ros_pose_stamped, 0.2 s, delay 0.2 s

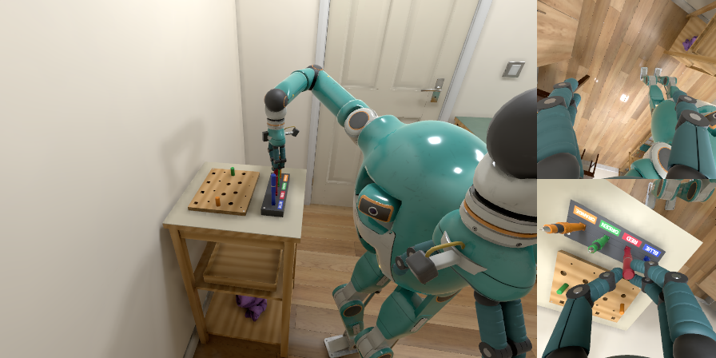R 319 -333 1010, 0 1 -100, -10 99 0, 8, tips 0 -13 146, 12 13 147, -12 11 147. L 317 371 1203, 0 0 -100, 0 -100 0, 126, tips 0 75 145, 12 -74 147, -12 -74 147. Base. Camera 562 499 1525, -21 -81 -55, -97 26 -1
right_pose: {position: {x: 0.3194, y: -0.3326, z: 1.0103}, orientation: {x: -0.052, y: 0.999, z: 0.002, w: 0.002}}
right_gripper: {position: 0.0075}
right_thumb: {thumb_x: 0.0000, thumb_y: -0.0126, thumb_z: 0.1456}
right_index: {index_x: 0.0115, index_y: 0.0133, index_z: 0.1466}
right_middle: {middle_x: -0.0115, middle_y: 0.0107, middle_z: 0.1471}
left_pose: {position: {x: 0.3175, y: 0.3708, z: 1.2029}, orientation: {x: 1.000, y: 0.000, z: 0.000, w: 0.001}}
left_gripper: {position: 0.1261}
left_thumb: {thumb_x: 0.0000, thumb_y: 0.0751, thumb_z: 0.1454}
left_index: {index_x: 0.0115, index_y: -0.0740, index_z: 0.1466}
left_middle: {middle_x: -0.0115, middle_y: -0.0740, middle_z: 0.1466}
base: {forward: 0.0000, left: 0.0000, turn_left: 0.000}

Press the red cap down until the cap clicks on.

right_pose: {position: {x: 0.3196, y: -0.3326, z: 1.0057}, orientation: {x: -0.052, y: 0.999, z: 0.002, w: 0.002}}
right_gripper: {position: 0.0184}
right_thumb: {thumb_x: 0.0000, thumb_y: -0.0191, thumb_z: 0.1457}
right_index: {index_x: 0.0115, index_y: 0.0206, index_z: 0.1467}
right_middle: {middle_x: -0.0115, middle_y: 0.0190, middle_z: 0.1472}
left_pose: {position: {x: 0.3175, y: 0.3707, z: 1.2028}, orientation: {x: 1.000, y: 0.000, z: 0.000, w: 0.001}}
base: {forward: -0.0001, left: -0.0001, turn_left: 0.000}
